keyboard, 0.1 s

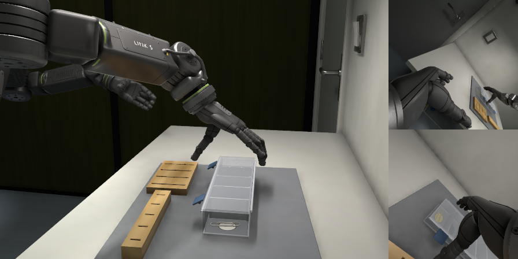R 61 246 710, -2 100 -7, 99 1 -13, 81, tips 13 -24 96, 18 103 96, 3 103 98, -10 103 94, -24 100 76. L -162 174 1093, 27 8 -96, -87 -41 -28, 81, tips 13 10 103, 18 -89 104, 3 -89 105, -11 -90 102, -24 -88 86. Base. Camera 302, 0 25 97, 100 1 0

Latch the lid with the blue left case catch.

R> f1
